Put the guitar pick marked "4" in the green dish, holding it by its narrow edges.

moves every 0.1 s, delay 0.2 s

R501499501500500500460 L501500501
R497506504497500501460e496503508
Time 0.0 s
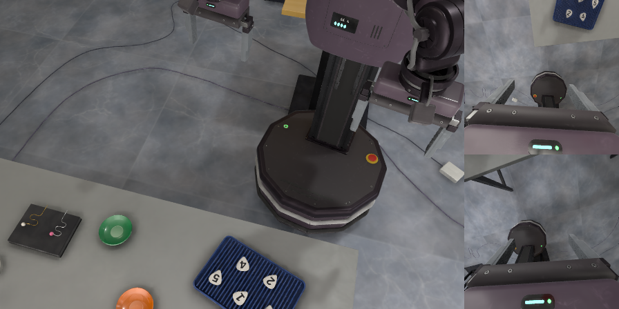C555 R495635415500600500411500545110e491568491 L567628351500600500411500545110e624565403

R491516509493500503460e489509523
R486525513489500504500e478521534
R482531514485500504460e471534540 L501499502
R480533510483499503460e475538542
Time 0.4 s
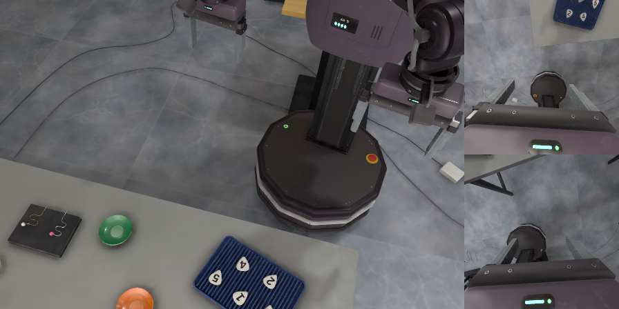C555 R492640417497600493411500545090e489570497 L567628351500600500411500545110e624565403

R482531505483498502464e477542538
R485528499483496502500
R486526494483495501500
R489520492486496501500 L501500500
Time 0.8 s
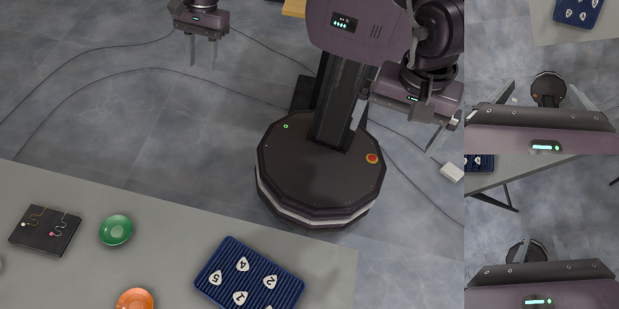C555 R483656420494593465409509540034e475593518 L567628351500600500411500545110e624565403

R494513491490497500500
R496509492493497500500e492535502
R498508491493496500500e501513506
R497509488492496500500e507494512
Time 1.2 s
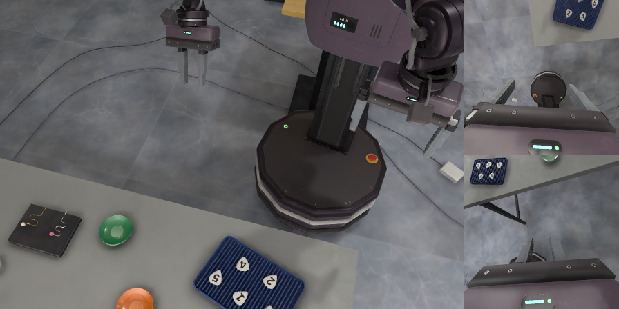C555 R479664416497586449407516533034e468617523 L567628351500600500411500545110e624565403

R495511481489494499500e505499508
R495513471487492498500
R497512461487490497500
R500511456489490497500
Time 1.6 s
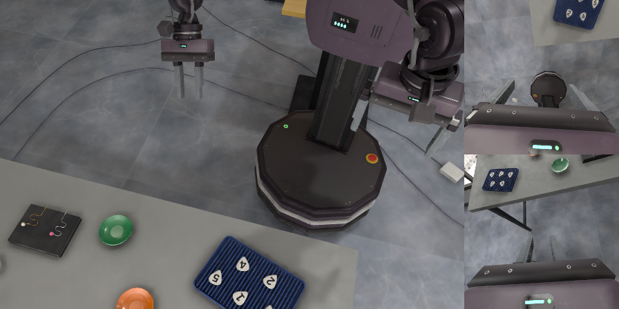C555 R477669407504577436405522521034e469618525 L567628351500600500411500545110e624565403

R503508454492491498500e486572458 L502500500
R506506455494491498500e492560450
R510504454497492499500
R513505453499493500500
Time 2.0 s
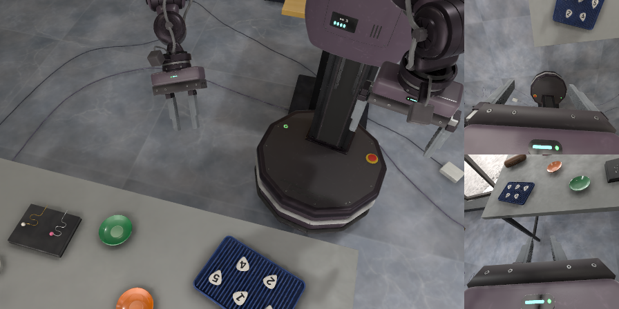C555 R477673389516568428404527505034e464639514 L567628351500600500411500545110e624565402

R515504453501494500500e503517439
R516504455504495501500e506507439 L501500501
R517504456506496503500e510500436
R519506456508497504500e513490436
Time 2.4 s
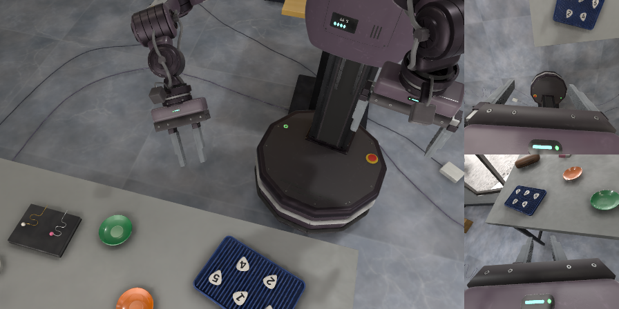C555 R483676365525569432404528493034e464654481 L567628351500600500411500545110e625565403

R520506458511499505500e517480437
R521506460512501506500
R521507464513502507500
R520509469515503508500
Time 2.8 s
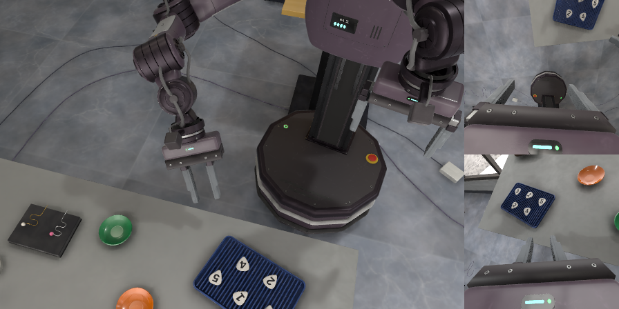C555 R492679346521580444403522494034e472647454 L567628351500600500411500545110e625565403

R519508474515504508500
R518507479513504508500
R512505487509503506500
R507503494506502504500
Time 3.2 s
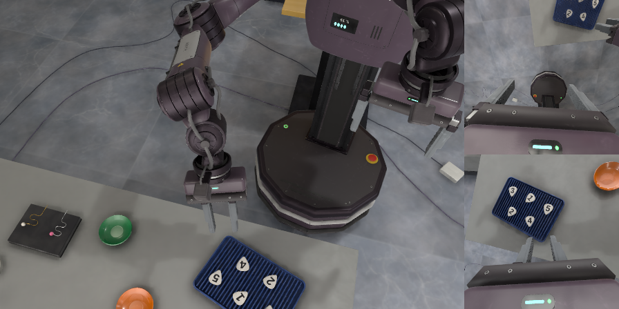C555 R499682334511591461401512501034e485636435 L567628351500600500411500545110e625565403

R504502498504502502500
R504502498503502502500
R504502498503501502500
R503497495501501503500
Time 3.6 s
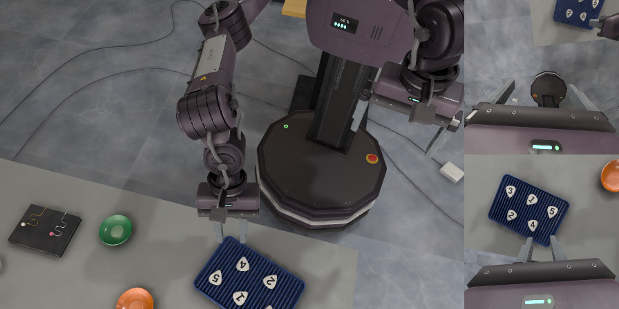C555 R502684330504595470400506506034e501627424 L567628351500600500411500545110e625565403

R499490489498502504500e526492490
R500495493500503503500e526493491
R511513506507500501500e521498493
R516514504507498502500e507514497
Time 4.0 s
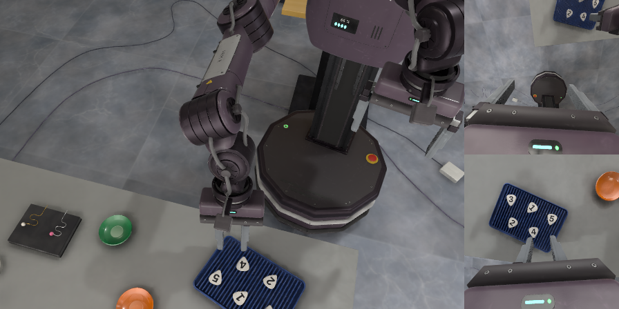C555 R502682326499596471400502509034e512623420 L567628351500600500411500545110e625565403

R508507503505501503500e497527500
R499500502505504503500e500517499
R500500501505503503500
R505501500504502503500
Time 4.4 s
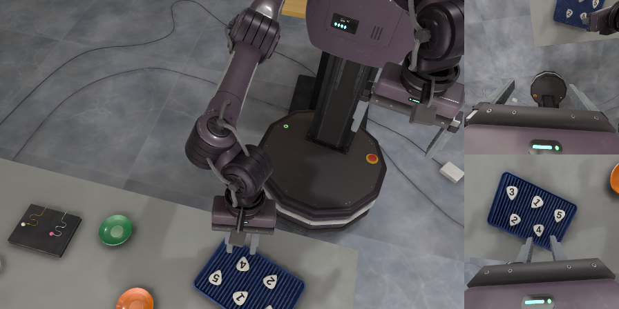C555 R506686326496598480400498510034e514630419 L567628351500600500411500545110e625565403

R505501499503502503500
R504501500503501502500
hold
hold
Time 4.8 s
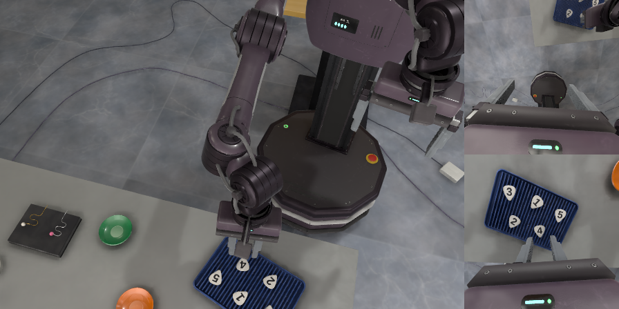C555 R508687325492599487401494511034e518628418 L567628351500600500411500545110e625565403

hold
hold
R501510503e498518500
R501520503e498527501
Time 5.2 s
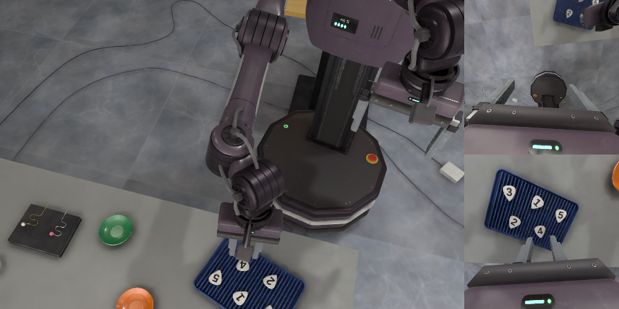C555 R508687325492599487401494511034e518628418 L567628351500600500411500545110e625565403

R501518503e499521501
R501507503e500513501
R502502506e498513502
R502500509e498513502
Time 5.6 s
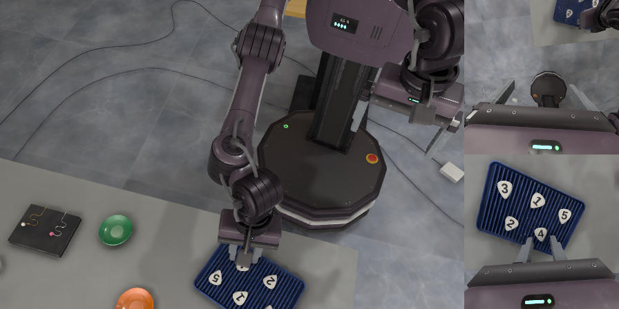C555 R508694325492599487401494512034e517637418 L567628351500600500411500545110e625565403

R503501515
R504501520
R504500520
R504500516
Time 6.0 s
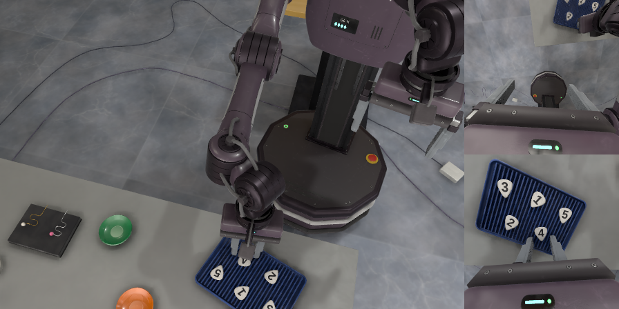C555 R509694330492599486401494512034e516644420 L567628351500600500411500545110e625565403

R503496509504500498500
R501492502507501496500
R500491496507501496500
R499494492506501496500
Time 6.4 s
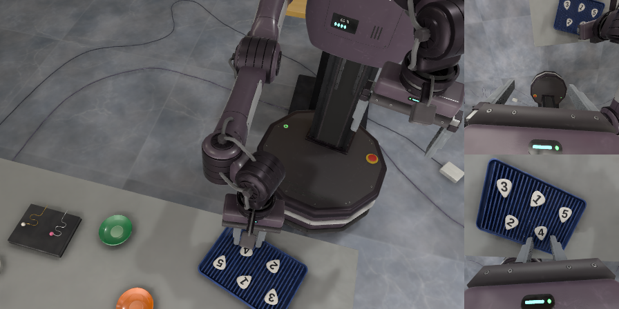C555 R510692333495600492401496512034e516642419 L567628351500600500411500545110e625565403

R499495492506501497500
R499497497503500498500
hold
R500499503
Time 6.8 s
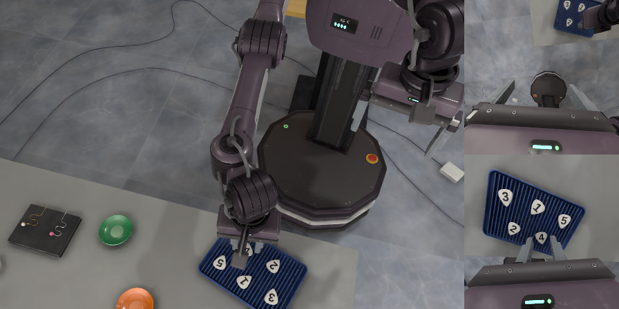C555 R509691329500600500401500513034e518632418 L567628351500600500411500545110e625565403

hold
R501500503
R501505502500499500500
R501510502e504513499
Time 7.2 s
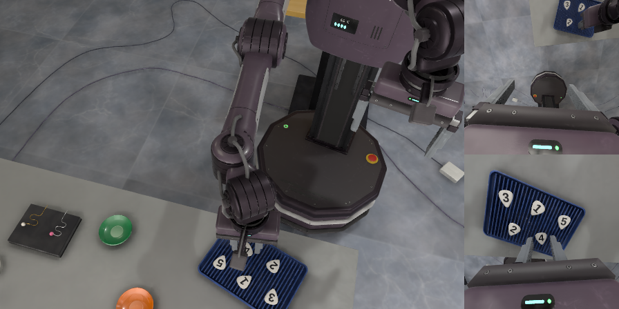C555 R509691329500600500401500513034e518632418 L567628351500600500411500545110e625565403

R502509502500499500500e505516499
R502505503e503511500
R501501504
hold
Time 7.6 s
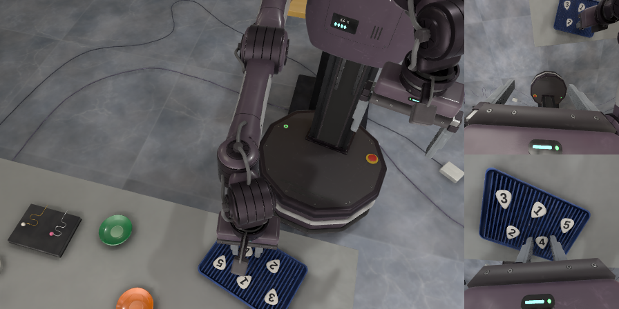C555 R510694328500600500401500511034e520637418 L567628351500600500411500545110e625565403

hold
R500501504500500500497
hold
hold
hold
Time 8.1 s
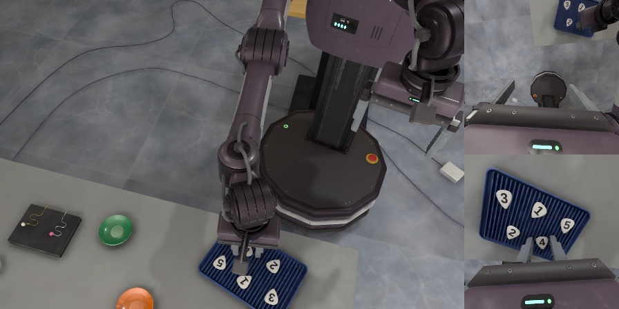C555 R510694329500600500401500511034e520637418 L567628351500600500411500545110e625565403

hold
R500501504500500500497
hold
R500501504500500500497
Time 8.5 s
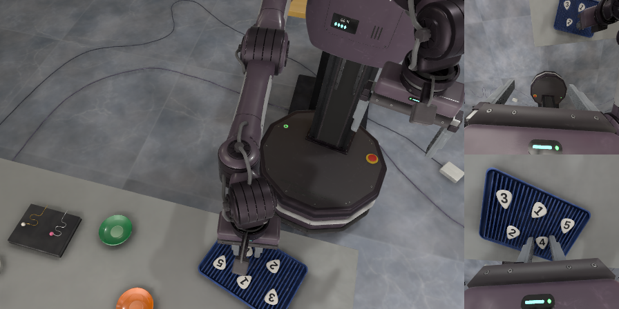C555 R510694329500600500401500511031e520637418 L567628351500600500411500545110e625565403

hold
R500501504500500500497
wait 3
R500501504500500500497
hold
hold
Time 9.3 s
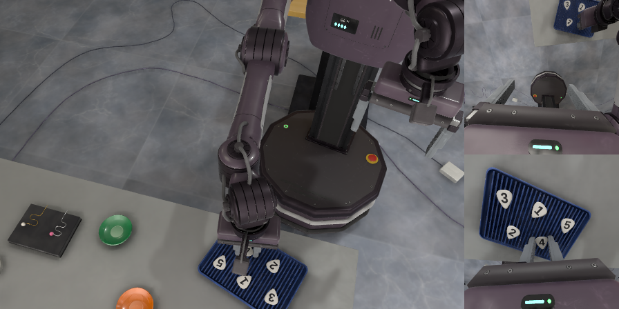C555 R510694329500600500401500511025e520637418 L567628351500600500411500545110e624565403

R498495504499501500500e499507501
R494488504498502500500e498511501
R486483505497502501500e493508503
R477481507497503501500e489505504
R465482508496504501500e484503505
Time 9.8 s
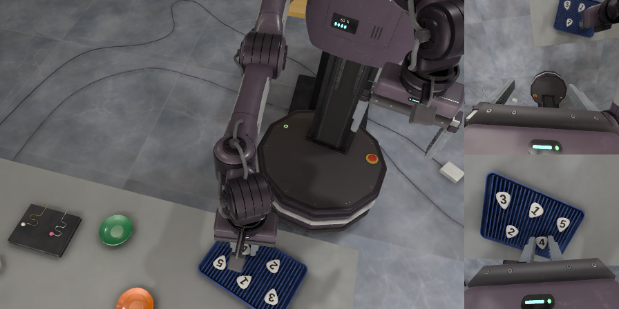C555 R506690329499600497401500513025e518642419 L567628351500600500411500545110e625565403

R457486509495505501500e480502506
R454490509494505501500e478502507
R453493508494505502500e478500508
R453495508494505502500e478498508
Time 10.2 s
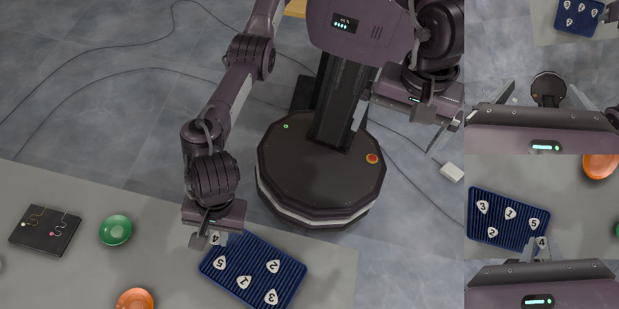C555 R488684332497599490402499520025e511645421 L567628351500600500411500545110e625565403

R453497509494504501500
R453499509494504501500
R452500508494505502500
R453502508494505502500
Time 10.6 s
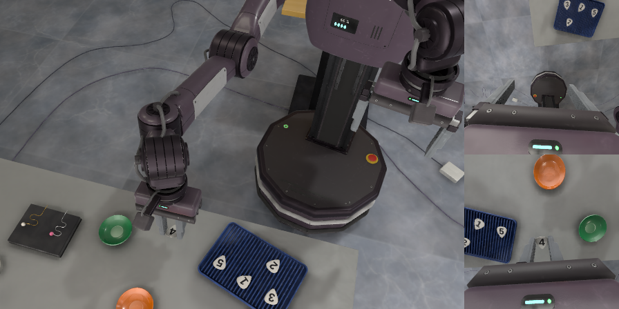C555 R467683335494598481404499527025e501645426 L567628351500600500411500545110e625565403

R455504509495505502500
R461505508495504502500
R469506506495504501500
R480507504497503501500
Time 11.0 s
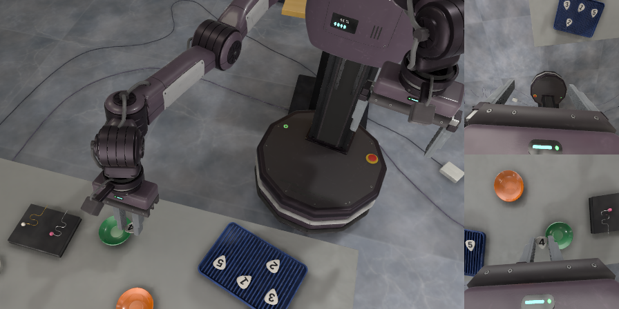C555 R446685338490596474406500534025e493642430 L567628351500600500411500545110e625565403

R489507504498502501500
R497504503
hold
R502499502
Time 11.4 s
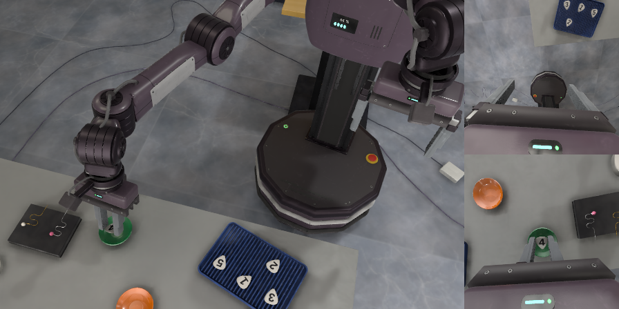C555 R439689338489595472407500537025e491641431 L567628351500600500411500545110e625565403

hold
hold
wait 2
R503505502
R504511502
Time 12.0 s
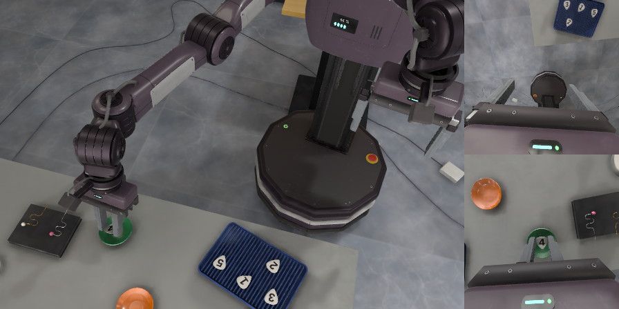C555 R439689338489595471407500537025e491640431 L567628351500600500411500545110e625565403

R504510503
R503505502500500500505
R502502502
hold
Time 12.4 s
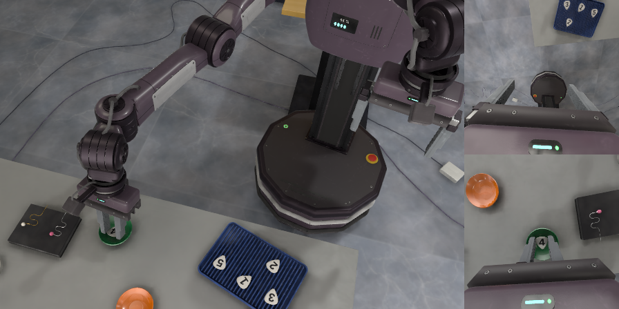C555 R440693338489595472407500537025e491642431 L567628351500600500411500545110e625565403

hold
hold
hold
hold
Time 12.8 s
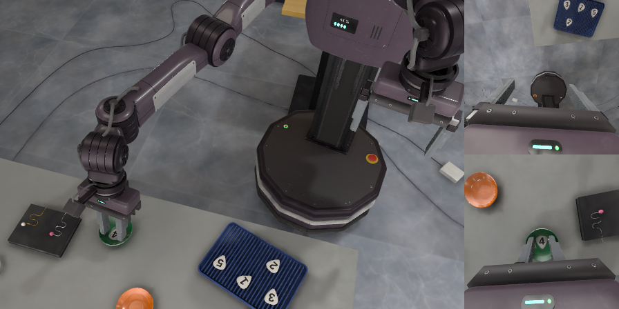C555 R440693338489595472407500537030e491641431 L567628351500600500411500545110e625565403

R504489506
R505479509500500500540
R505470512
R506464513
R506466512
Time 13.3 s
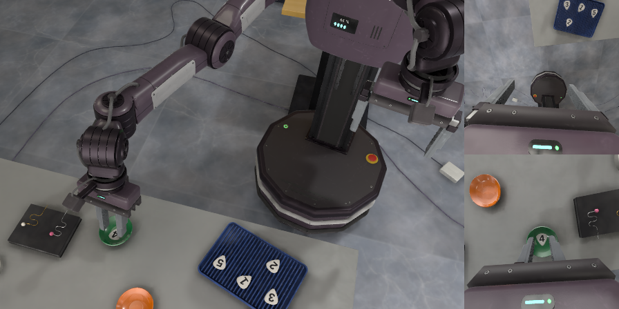C555 R441687340489595472407500537030e491645432 L567628351500600500411500545110e625565403

R506473510
R504485506
hold
R502499501
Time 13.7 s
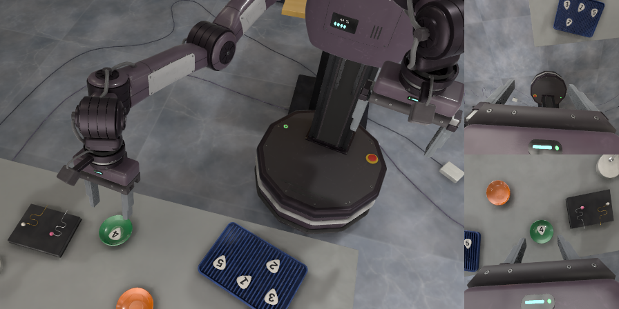C555 R442674344489595471407500537070e491646432 L567628351500600500411500545110e625565403

hold
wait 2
R502499502
R503498503
hold
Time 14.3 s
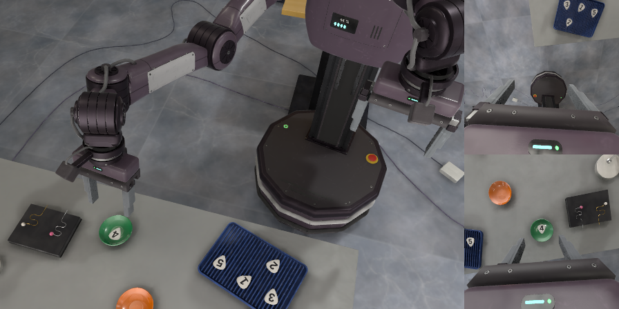C555 R442674344489595472407500537070e491645432 L567628351500600500411500545110e625565403

hold
R502499502
hold
hold
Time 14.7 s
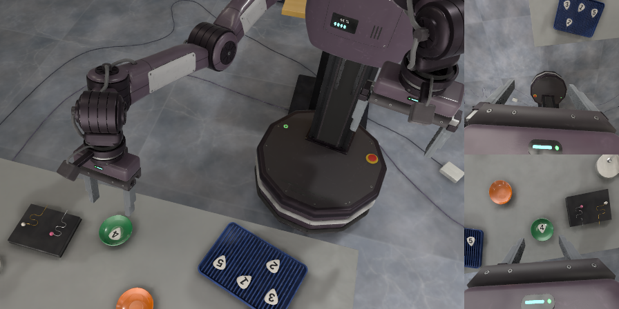C555 R443674344489595472407500537070e492646432 L567628351500600500411500545110e625565403

hold
hold
hold
hold
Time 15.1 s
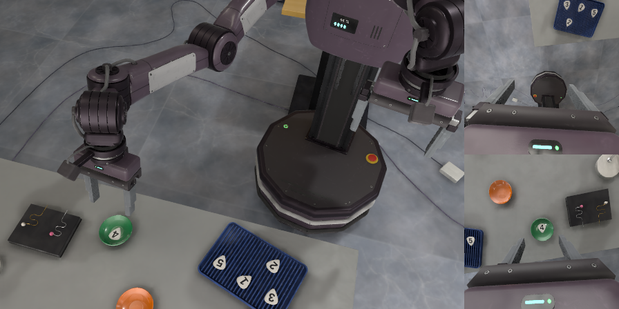C555 R443674345489595472407500537070e492646432 L567628351500600500411500545110e625565403

hold
hold
hold
hold
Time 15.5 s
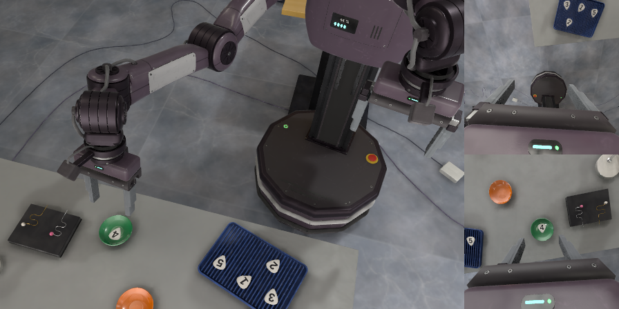C555 R443674345489595472407500537070e492646432 L567628351500600500411500545110e625565403

done
